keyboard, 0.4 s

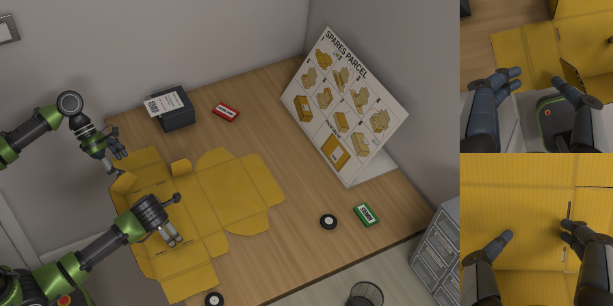R -175 1340 801, 26 96 12, 52 -4 -86, 76, tips 0 -47 145, 12 46 147, -12 46 147. L -329 1299 1003, 49 87 5, 12 -1 -99, 48, tips 0 33 146, 12 -32 147, -12 -32 147. Base. Camera 2121, 0 78 63, 100 0 0

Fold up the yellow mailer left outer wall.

R> z4 L> a24 f1 w21 i15 e4 j4
